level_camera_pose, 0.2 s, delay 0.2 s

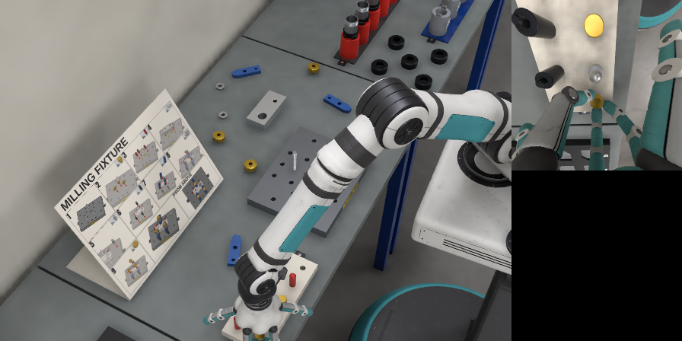R -27 1461 777, 0 100 0, 8 0 -100, 19, tips 0 -17 148, 113 -36 129, 11 15 147, -10 14 148, -113 -36 129. Base. Camera 1497, -2 76 65, 100 2 0
R493865444500600500508500400019t500500500i500500500m500500500r500500500l500500500 B500500500

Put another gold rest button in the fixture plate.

R493864444500600500508500400002t500510493i494502505m496494495r505493494l506502505
